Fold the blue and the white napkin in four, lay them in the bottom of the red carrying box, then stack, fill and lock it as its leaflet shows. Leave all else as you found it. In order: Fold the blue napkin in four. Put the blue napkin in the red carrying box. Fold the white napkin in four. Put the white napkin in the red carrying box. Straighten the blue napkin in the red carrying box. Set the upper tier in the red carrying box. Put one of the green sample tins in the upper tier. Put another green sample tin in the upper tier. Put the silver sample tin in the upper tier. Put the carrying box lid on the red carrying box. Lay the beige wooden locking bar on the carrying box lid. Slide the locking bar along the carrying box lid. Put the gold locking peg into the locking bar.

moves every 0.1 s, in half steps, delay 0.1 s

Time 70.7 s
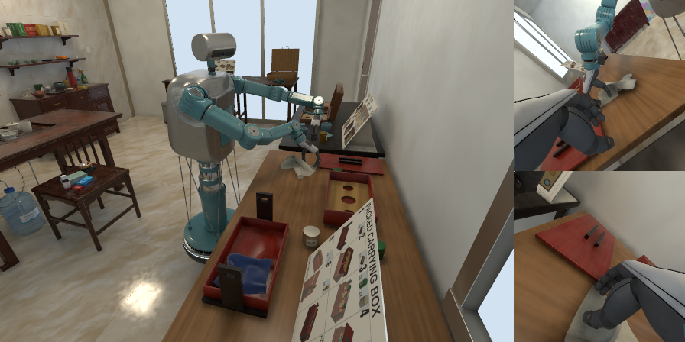C528 R569663575500600500591500458042t515518625i521575625m504575625e489608538 L580644622496598483520517596031t515476625i521430626m504431625e527589678

R500512500e502498501
hold
R499510497m500502500
hold
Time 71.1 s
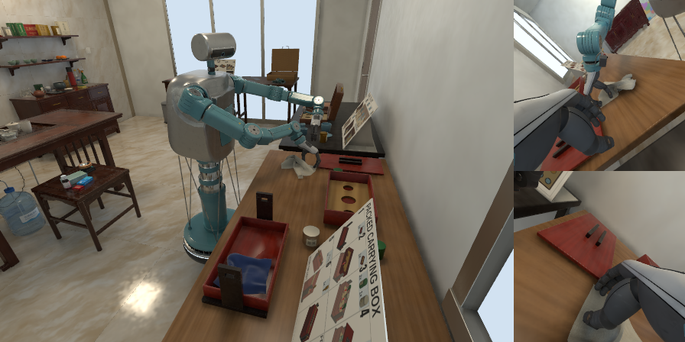C528 R569663575500600500591500458042t514518625i521575625m504574625e490607538 L580643622496598483520517596031t515476625i521430626m504431625e527589678

Rt501501500m500502501
R499508497t501506500i500496501m500496501
Ri500496500
R499506497i500495500m500495500
Rt500505500i500494500m500495500
Rt500505500m500495500
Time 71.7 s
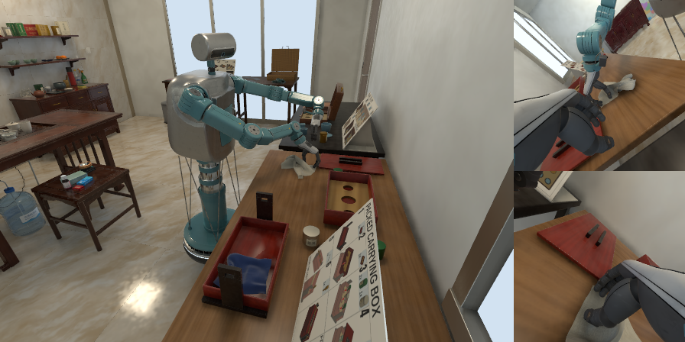C528 R569663575500600500591500458034t515522625i521571625m504571625e490607538 L580643622496598483520517596031t515476625i521430626m504431625e527589678

Rt500505500i500495500m500495500
Rt500506500i500494500m500495500
Rt500506500i500494500m500495500
R499508497t500506500i500494500m500495500
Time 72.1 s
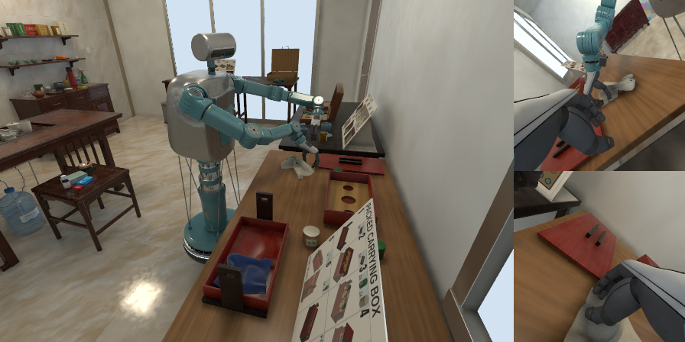C528 R569663575500600501591500458024t515525625i521565626m504564625e490607538 L580643622496598483520517596031t515476625i521430626m504431625e527589678

Rt500506500i500494500m500495500
Rt501507500i500494500m500495500
R499506497t501508500i500493500m500495500
Rt501508499i500493499m500495500
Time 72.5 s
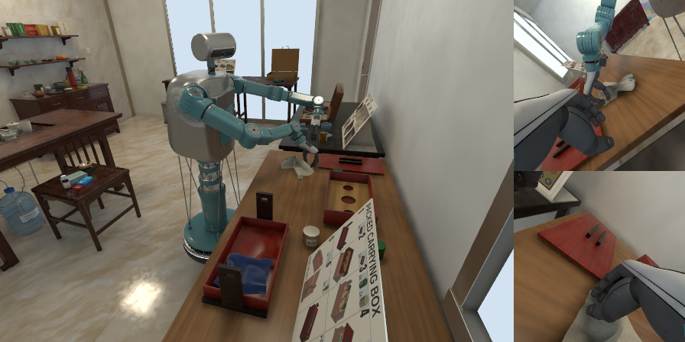C528 R569663575500600501591500458012t515530625i521558626m504558625e490607538 L580643622496598483520517596031t515476625i521430626m504431625e527589678

Rt500508499i500493499m500495500
Rt500508499i500494499m500494500
Ri500495499m500494500
Rt500501499m500494499
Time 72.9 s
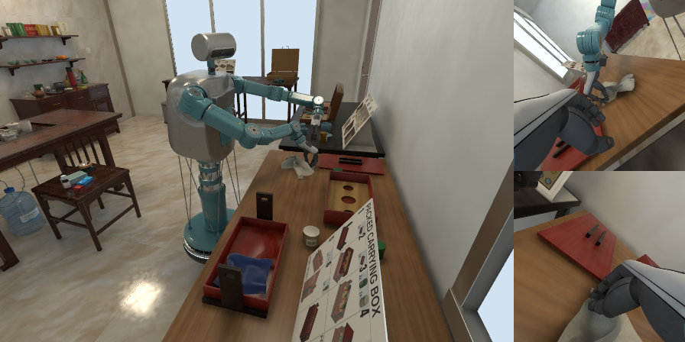C528 R569663575500600501591500458000t515537625i521551626m504552626e490607538 L580643622496598483520517596031t515476625i521430626m504431625e527589678

R499508497t501511497i499493497m500497498
Rt501519494i498488496m500495497
Rt502525491i498485494m500494496
hold
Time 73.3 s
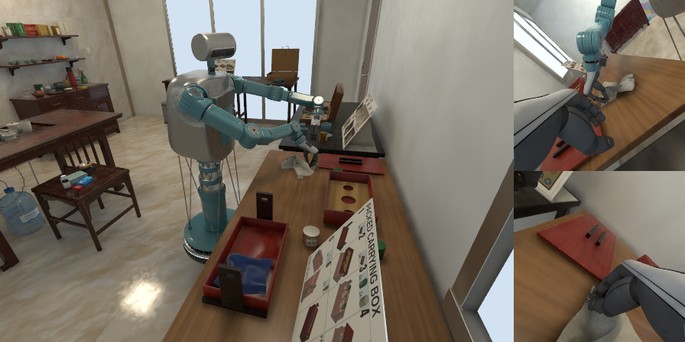C528 R569663575501600500591500458000t515538625i521550625m504549625e490607538 L580643622496598483520517596031t515476625i521430626m504431625e527589678

hold
R499506497
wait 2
R499490497
R499474497
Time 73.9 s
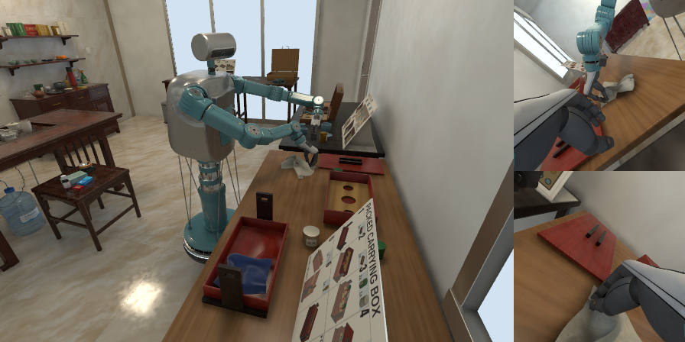C528 R569663575501600501591500458000t513539625i518551626m503549625e490607538 L580643622496598483520517596031t515476625i521430626m504431625e527589678

R500462500
R500464500
R500478500
hold
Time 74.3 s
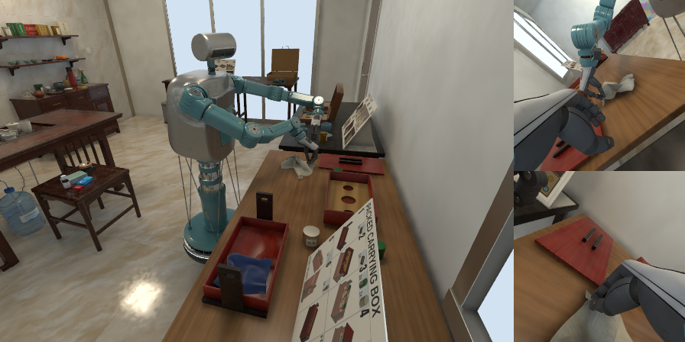C528 R569657575500600500591500458000t513539625i518551626m503549625e491606536 L580643622496598483520517596031t515476625i521430626m504431625e527589678

hold
hold
R500500500
R501500498
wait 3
R496478498 L491496495499488506500t500504500i500496500m500496500
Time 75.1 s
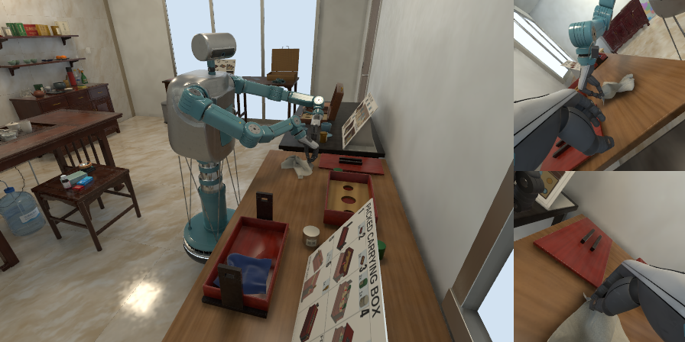C528 R569656575500600500591500458000t513539625i518551626m503549625e491605536 L580643622496598483520517596031t515476625i521430626m504431625e527589678

R490452497 L480492490498472512500t500507500i500493500m500492500
R486426497 L470488484497458519500
R481410497e511468474 L461484480497448523500
R480400494499498502500e514462473 L456482477495444527500m500499500
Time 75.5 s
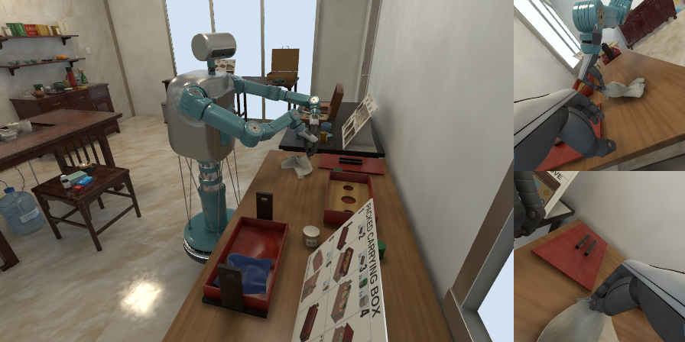C528 R566645574501600500591500458000t513539625i518551626m503549625e491603533 L576642619490598481496519598043t515482625i521424626m504423625e524590687

R480396494499492502500e514460473 L454482476495442527500
R481398493499486502500e511458474 L454482476495440527500
R484398492500482500500e509456473 L456480477495440527500
R486404493500478500500e509450471 L457482478493444526500
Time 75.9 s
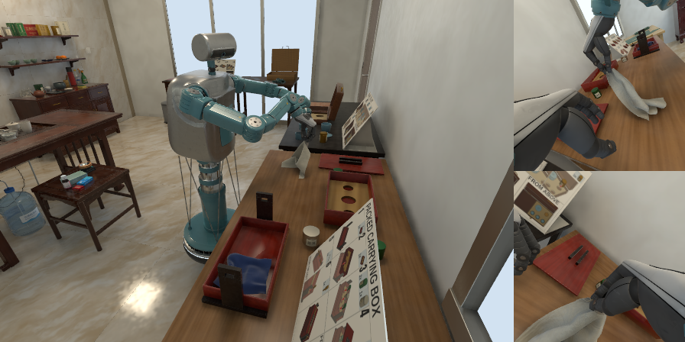C528 R562623573500600500594500465000t513539625i518551626m503549625e494595527 L566638614483594472453517586045t515483625i521423626m504423625e518587700

R486410493500476500500e509440466 L460486481494448524500
R487410491499474502500e504428462 L460484481496450525500
R483406489501470503500e500426462 L459484479496448525500e491500513
R477404484502464501500e494440461 L465484482495452522500
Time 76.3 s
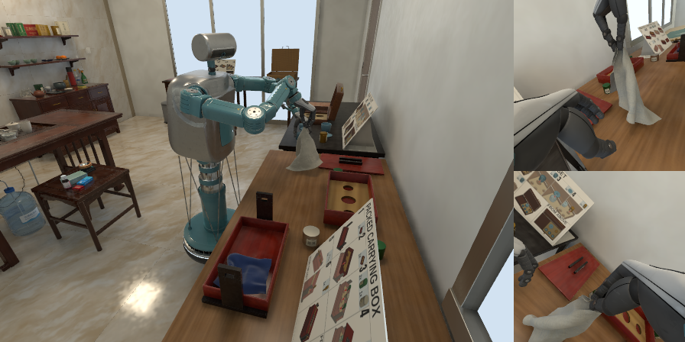C528 R559603571500600499598500482000t513539625i518551626m503549625e495583520 L557634610479590462422508562045t515483625i521423626m504423625e516580706

R470408480500458500500e486456457 L473490486495462518500
R459424470500454500500 L485492490496476512500
R443448461500450500500 L493498496499488506500
R442470461501452503500
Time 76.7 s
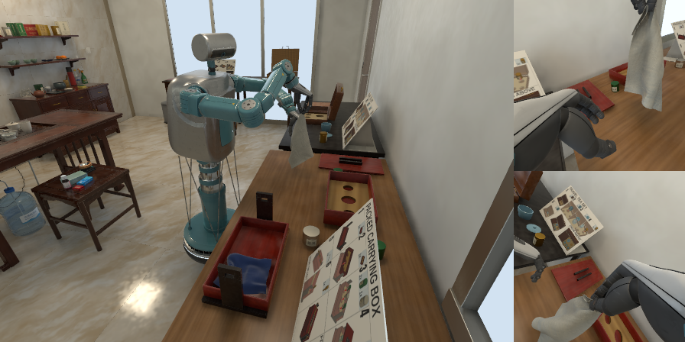C528 R552586566500600500599500513000t513539625i518551625m503549625e493573510 L552632607479587454409500542045t515483625i521423626m504423625e514582707

R454486467501462503500
R472496481499476502500
R487500491
hold
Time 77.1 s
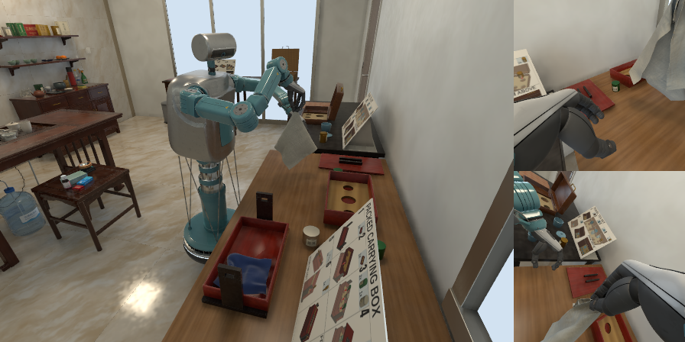C528 R543583560500600499593500537000t513539625i518550625m503549625e487574501 L552632607479587454409500541045t515483625i521423626m504423625e514583707

R500500500502500501500
hold
hold
hold
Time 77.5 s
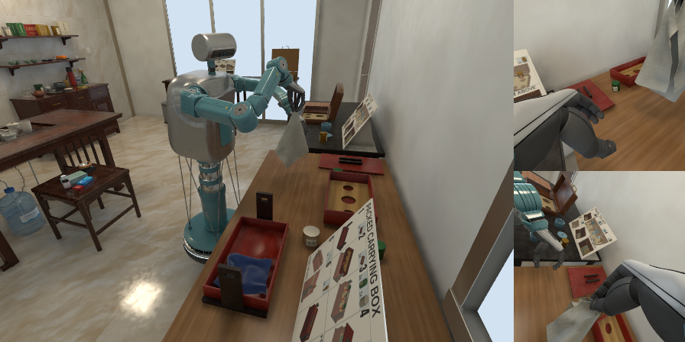C528 R543583560500600500593500537000t513540625i518550625m503549625e486574500 L552632607479587454409500541045t515483625i521423626m504423625e514583707

hold
B500498500
B499490500
B497478499
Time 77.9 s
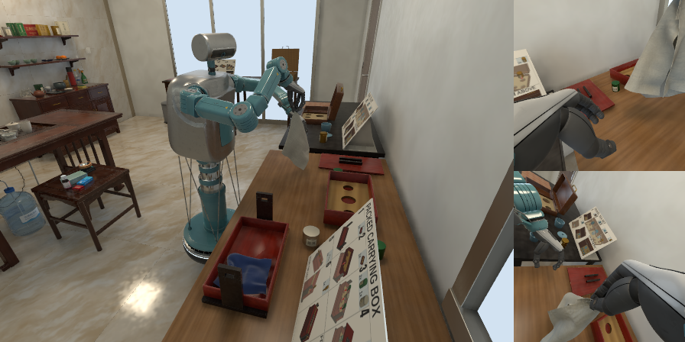C528 R543583560500600500593500537000t513540625i518550625m503549625e486574500 L552632606479586454409500541045t515483625i521423626m504423625e514582707

L498498495 B494466499
B493456498
R499500497 B492447498
B491442498
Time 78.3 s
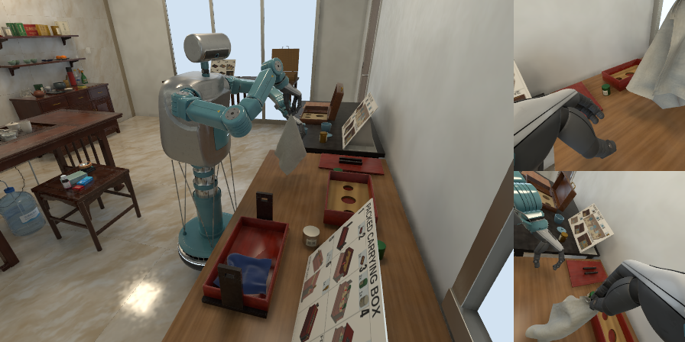C528 R536583544500600500593500537000t513540625i518550625m503549625e480574487 L545632590479586454409500542045t515483625i521423626m504423625e509582694

B490439498
B490439498
B491442498
B492448498
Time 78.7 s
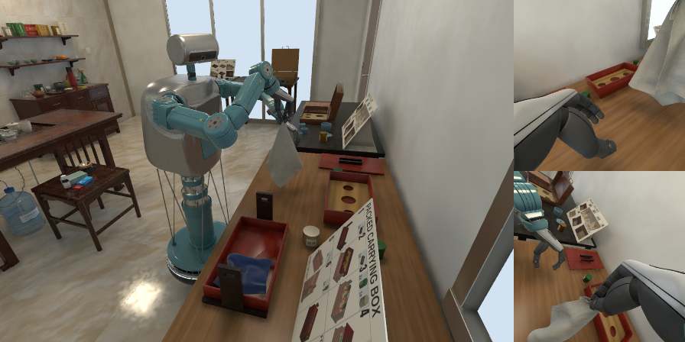C528 R525583518500600500593500536000t513540625i518550625m503549625e469574462 L534632564479587455409500542045t515483625i521423626m504423625e499582668

B493455499
B495465499
B497477499
B498489499
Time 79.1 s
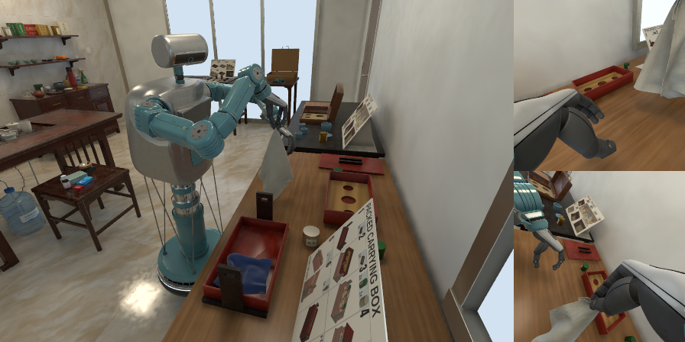C528 R517583500500600500593500536000t513540625i518550625m503549625e460574442 L527632546479587455410500543045t515483625i521423626m504423625e491582649

hold
hold
hold
hold
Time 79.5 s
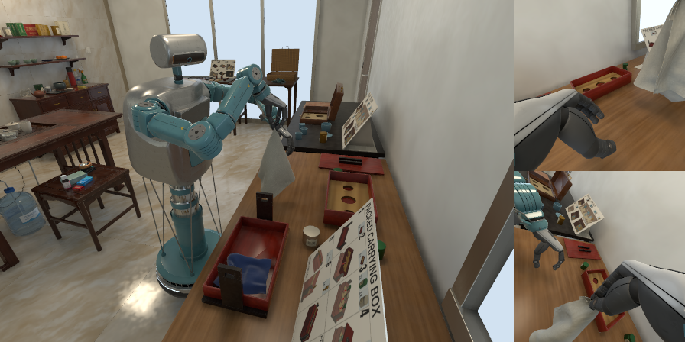C528 R516583499500600500593500536000t513540625i518550625m503549625e458574440 L526632545478587455410500543045t515483625i521423626m504423625e490582646

hold
hold
hold
hold
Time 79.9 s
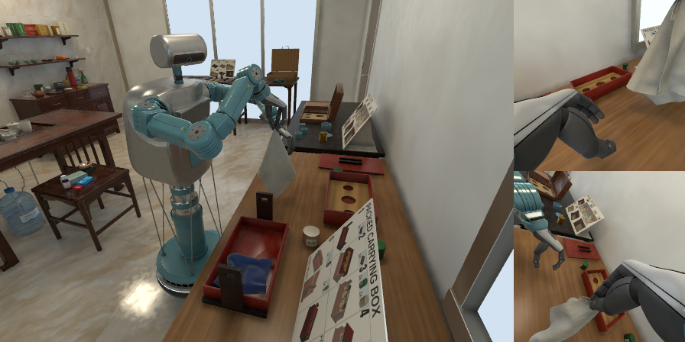C528 R516583499500600500593500536000t513540625i518550625m503549625e458574440 L526632545478587455410500543045t515483625i521423626m504423625e490582646

hold
R500520500
R500540500
R500550500
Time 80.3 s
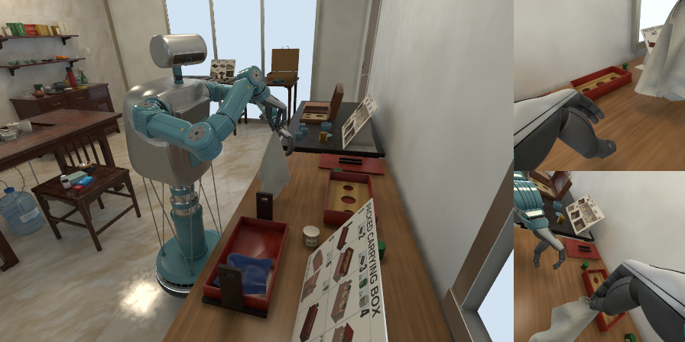C528 R516586499500600500593500536000t513540625i518550625m503549625e458575440 L526632545478587455410500543045t515483625i521423626m504423625e490582646

R500544500
R500526500
hold
hold
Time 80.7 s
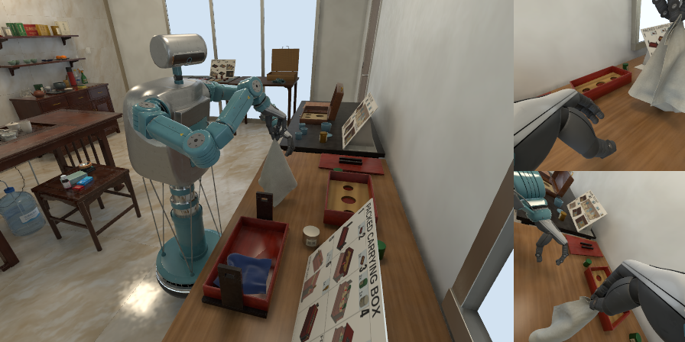C528 R516593499500600500593500536000t513540625i518550625m503549625e456580438 L526632545478587455410500543045t515483625i521423626m504423625e490583646

hold
hold
hold
hold
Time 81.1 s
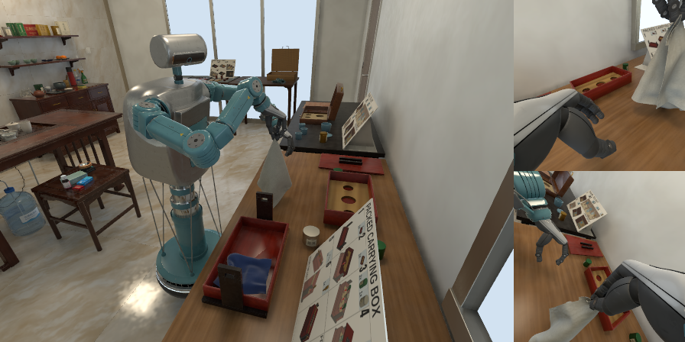C528 R516593499500600500593500536000t513540625i518550625m503549625e456580438 L526632545478587455410500543045t515483625i521423626m504423625e490582646

R501500503
hold
R500500500
hold
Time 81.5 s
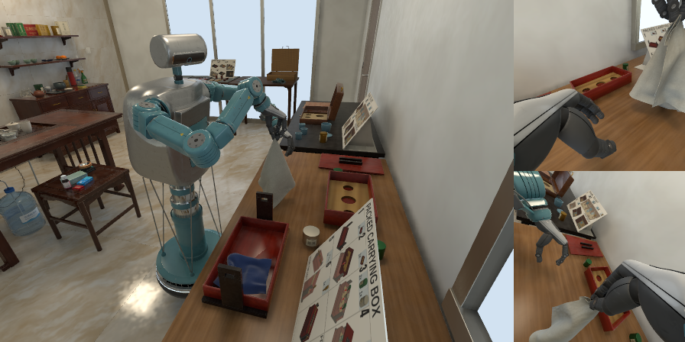C528 R516593499500600500593500536000t513540625i518550625m503549625e457580439 L526632545478587455410500543045t515483625i521423626m504423625e490582646

hold
hold
hold
hold
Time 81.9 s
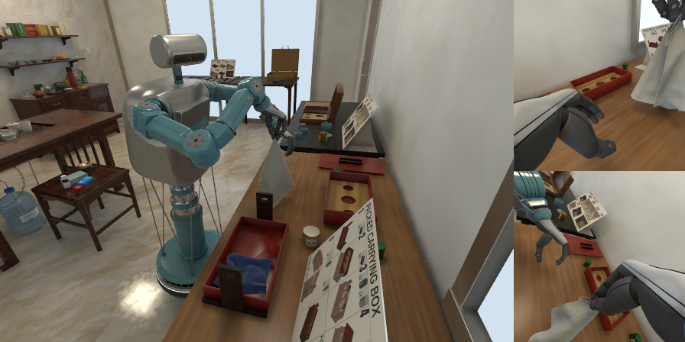C528 R516593499500600500593500536000t513540625i518550625m503549625e456580439 L526632545478587455410500543045t515483625i521423626m504423625e490582646

hold
hold
hold
hold
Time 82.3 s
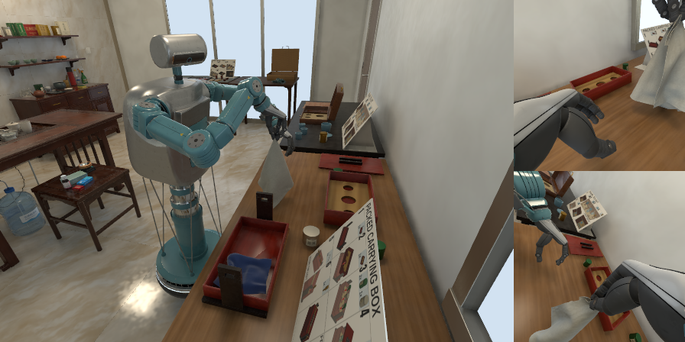C528 R516593499500600500593500536000t513540625i518550625m503549625e456580439 L526632545478587455410500543045t515483625i521423626m504423625e490582646

hold
hold
hold
hold
L492504480497500496500t500498500i500502500m500501500
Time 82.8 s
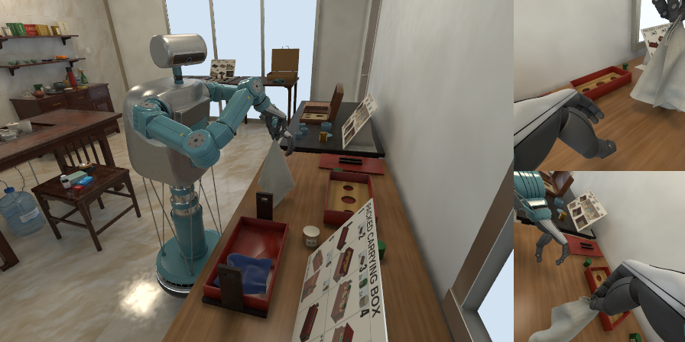C528 R516593499500600500593500536000t513540625i518550625m503549625e456580439 L526632545478587455410500543045t515483625i521423626m504423625e490582646

L485508460497500494500t500496499i500503499
L477512441497500489500t501492499i500505499m500502500
L475514431494500486500t500499500i500501500m500502500
L472516424492500485500t500502500
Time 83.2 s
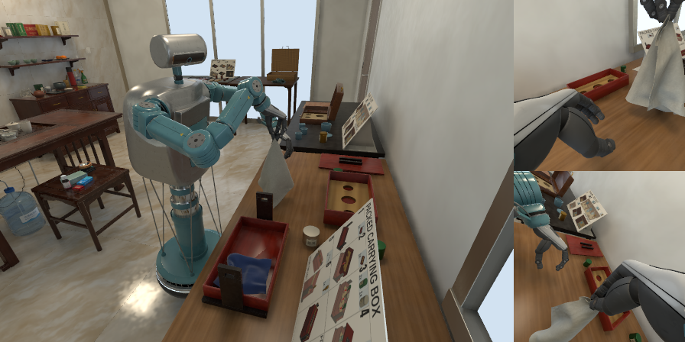C528 R516593499500600500593500536000t513540625i518550625m503549625e456580439 L523633538482587453410504543039t515479624i521427625m504424625e492586642

L470516423492500485500
L470516423494500486500e510548438
L472516424493498487500e508544437
L473514430494498490500
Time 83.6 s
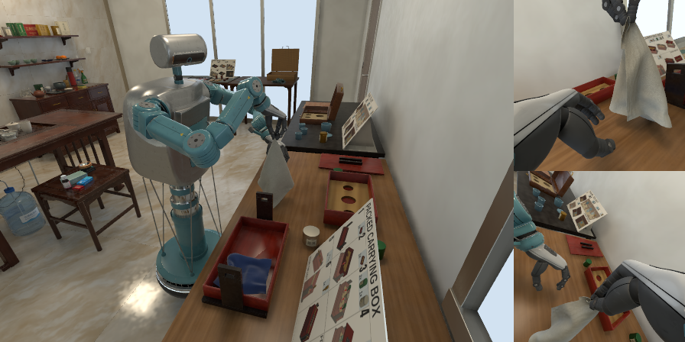C528 R516593499500600500593500536000t513540625i518550625m503549625e456580439 L518637522491586449411516542040t515481624i521426626m504426625e495597630

L477512436497500494500
L483508446
L485508459
L491504477
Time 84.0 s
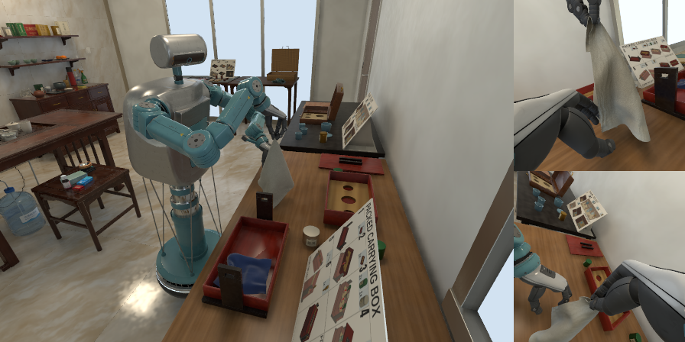C528 R516593499500600500593500536000t513540625i518550625m503549625e457580439 L513639508496584447412522542040t515481624i521426626m504426625e495604617

hold
hold
hold
R500500500
hold
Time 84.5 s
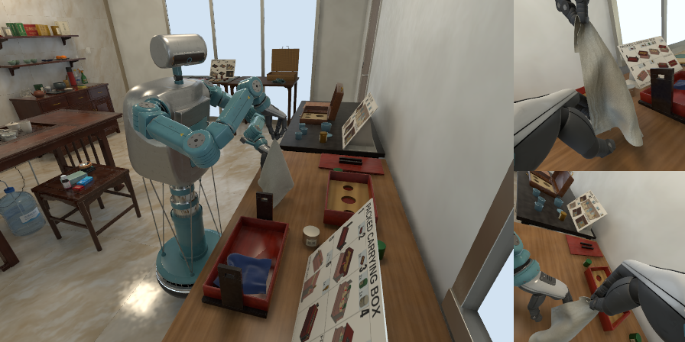C528 R516593499500600500593500536000t513540625i518550625m503549625e456580439 L512640505496584447412522542040t515481624i521426626m504426625e495606615

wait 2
L505496503t500495500i500506500m500505500
L509494505
Li500506500m500505500
Lt500496500i500506500m500505500
Li500506500m500505500
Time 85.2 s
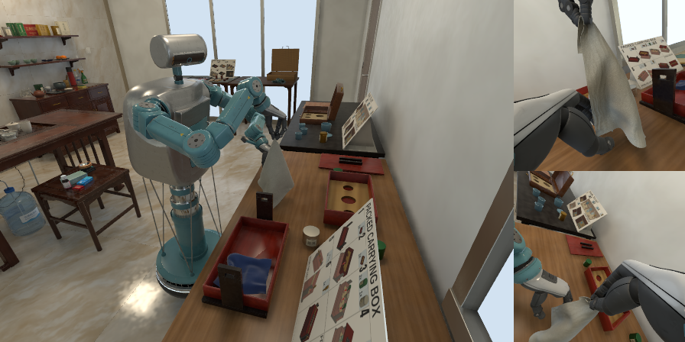C528 R516593499500600500593500536000t513540625i518550625m503549625e457580439 L513639506496584447412522542030t515477624i521432626m504431625e496605615

Lt500496500i500506500m500505500
Lt500496500i500506500m500505500
Lt500496500i500506500m500505500
Lt500496500i500506500m500505500
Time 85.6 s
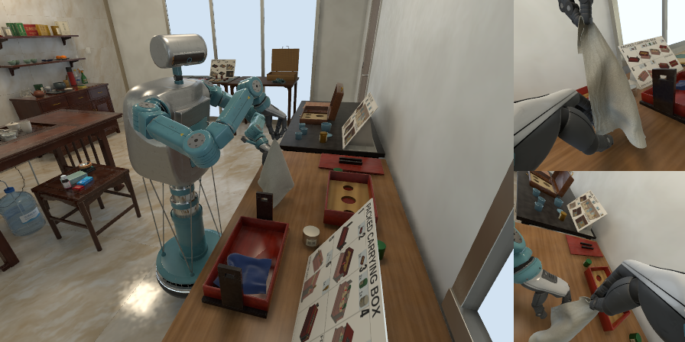C528 R516593499500600500593500536000t513540625i518550625m503549625e457580439 L513639506496584447412522542019t515472624i521439626m504437625e496605615

Lt500496500i500507500m500505500
Lt500496500i500507499m500505500
Lt500496500m500505500
Lt500495500i500506499m500505500
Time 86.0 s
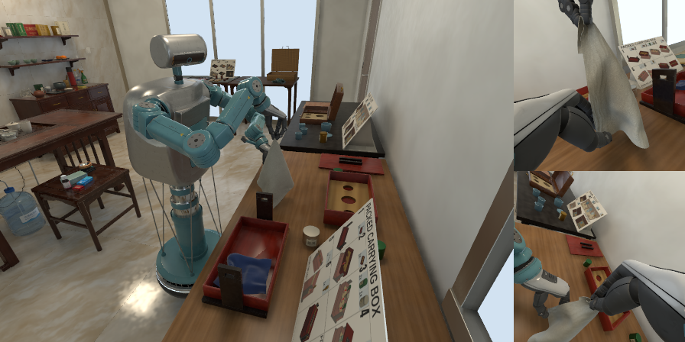C528 R516593499500600500593500536000t513540625i518550625m503549625e457580439 L513639506496584447412522542007t516468624i521447626m504443625e496605615

Lt500495500m500505500
Lt500495500m500505500
Lt500494500m500505500
Lt500493499m500505499
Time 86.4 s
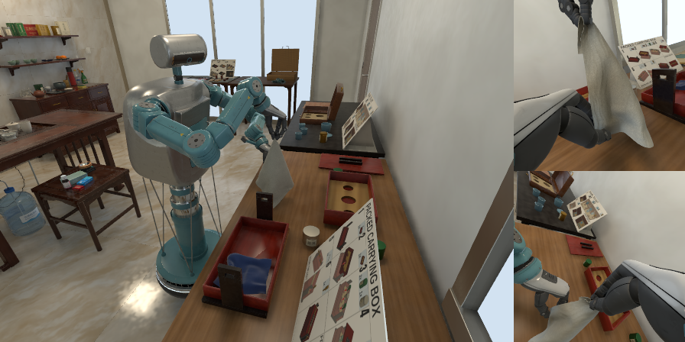C528 R516593499500600500593500536000t513540625i518550625m503549625e457580439 L513639506496584447412522542000t516464625i521451625m504449626e495605615

Lt500492499m500503499
hold
Lt501486495i499508497m500504498
Lt501479492i498514495m500507497
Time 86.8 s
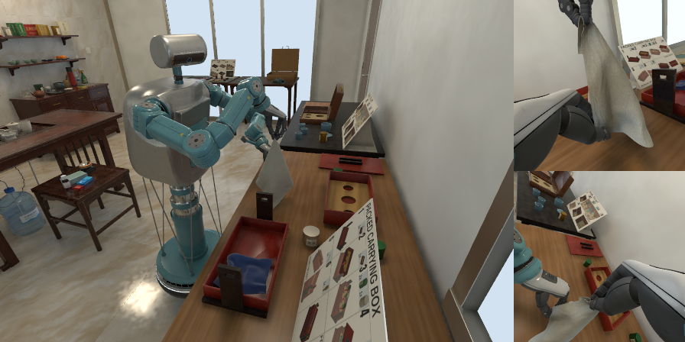C528 R516593499500600500593500536000t513540625i518550625m503549625e457580439 L513639506496584447412522542000t516462626i522449626m504452626e495605615

L503496506t502477490i498516493m501507496
L510490516m501506497
L512486524t503477491m501506497
L515486528e504478527
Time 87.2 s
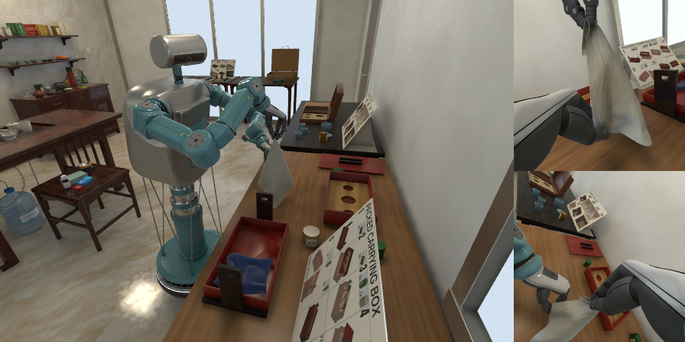C528 R516593499500600500593500536000t513540625i518550625m503549625e457580439 L514637508496584447412522542000t513461625i517450625m504455624e496604617

L513486527
L514488525
L509492521
hold
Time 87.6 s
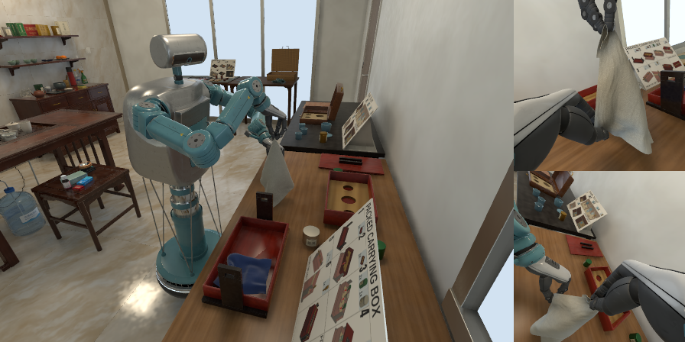C528 R516593499500600500593500536000t513540625i518550625m503549625e456580439 L517635513496584447412522541000t513461625i517450625m504455625e496600622

hold
hold
Lt504477491
hold
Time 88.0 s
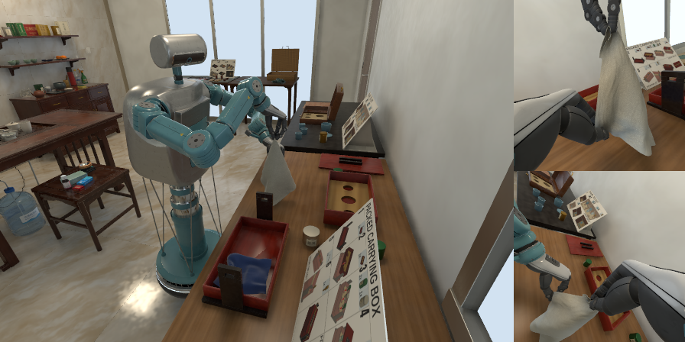C528 R516593499500600500593500536000t513540625i518550625m503549625e456580439 L517635514496584447412522542000t513461625i517450625m504455625e496600624

hold
hold
hold
hold
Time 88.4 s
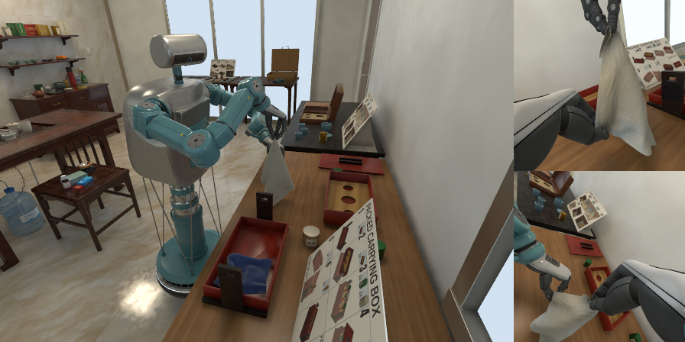C528 R516593499500600500593500536000t513540625i518550625m503549625e456580439 L517635514496584447412522542000t513461625i517450625m504455625e496600624

L500498500
hold
hold
hold
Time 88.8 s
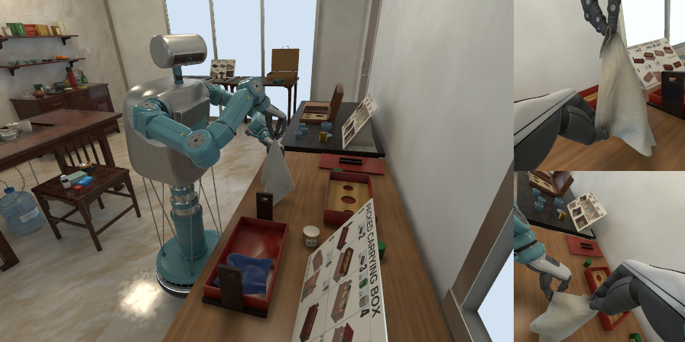C528 R516593499500600500593500536000t513540625i518550625m503549625e456580439 L517634514496584447412522542000t513461625i517450625m504455625e496600624

hold
hold
hold
hold
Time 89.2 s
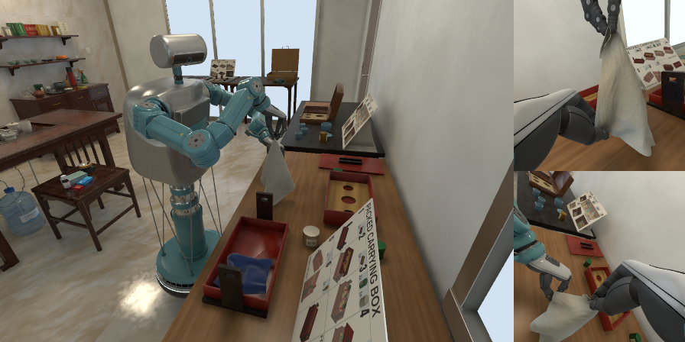C528 R516593499500600500593500536000t513540625i518550625m503549625e456580439 L517634514496584447412522542000t513461625i517450625m504455625e496600624

hold
hold
hold
hold
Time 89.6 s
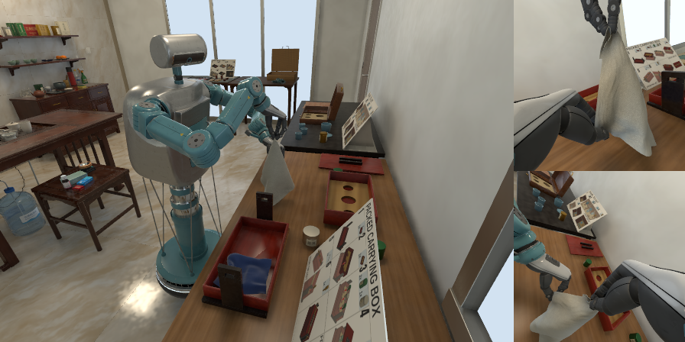C528 R516593499500600500593500536000t513540625i518550625m503549625e456580439 L517634514496584447412522542000t513461625i517450625m504455625e496599624

hold
R490496497500512500500 L497486514511490522500
R482492495500524500500 L493472530523484539500
R473490495500532500500 L485456542523492530500
R468492497500538500500 L480450548515506510500
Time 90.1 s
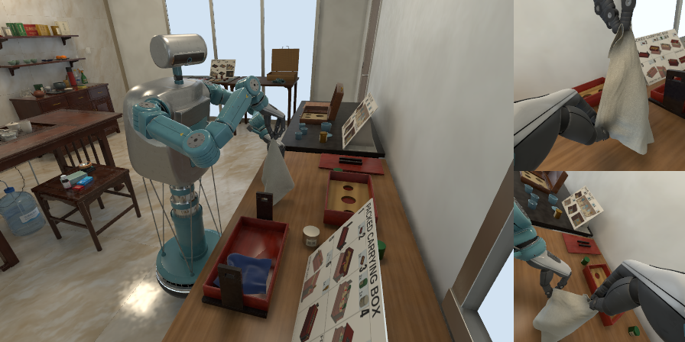C528 R515592498500600500596500528000t513540625i518550625m503549625e456580438 L516632517487587452407506537000t513461625i517450625m504455625e498595623

R464494499500542500500e503482499 L478442552513514498500
R461496502500544500500e502464496 L477438553513516493500
R458502503499548502500e506452501 L476436551517518493500
R456508506499550502500e510448507 L476436551521518491500e499436529
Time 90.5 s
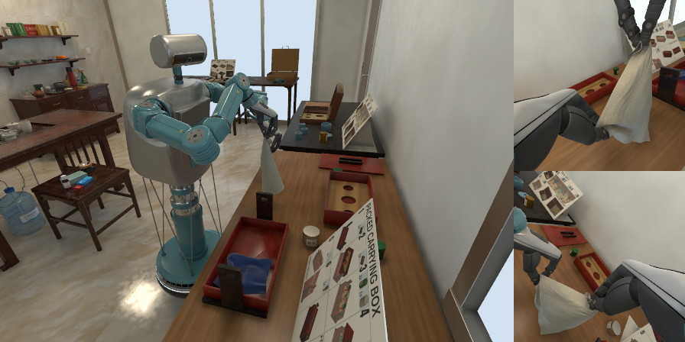C528 R507591498500600501600500498000t514540625i518550625m503548625e457576438 L512620528483591463410501544000t513461625i517450625m504455625e499584630

R459514510499548502500e513450514 L476438546525518486500
R460518513500548500500e515452519 L476442542526518484500
R461524514500546500500e517456524 L477450535529516483500
R465526516499540502500e517464527 L478456529528514481500
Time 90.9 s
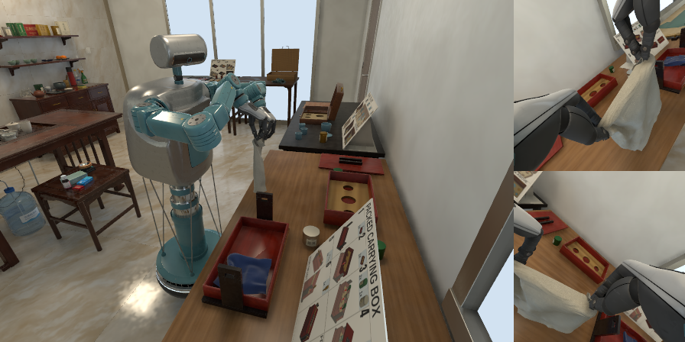C528 R498594500500600500593500464000t514540625i518550625m503548625e459565440 L507607539488597480416500555000t513461625i517450625m504455624e499572634

R470522514499534502500e516468526 L482464522524512483500
R477518510500528500500e510466523 L485472517518510487500
R487512507500516500500e505474516 L493484510511506492500
Re502492505
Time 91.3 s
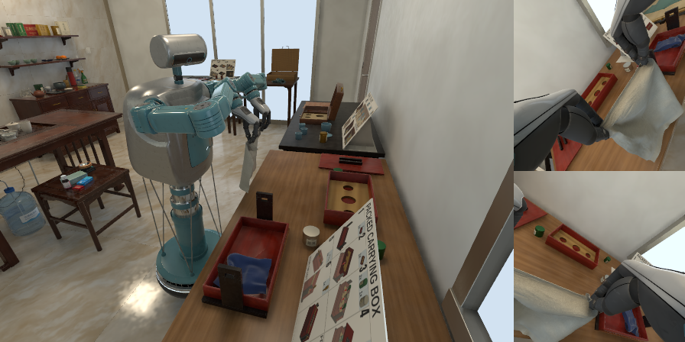C528 R492598503501600500581499442000t514540625i518550625m503548625e462558446 L503600544499600498422500562000t513461625i517450625m504455624e500563632

Lt504476491
hold
hold
hold
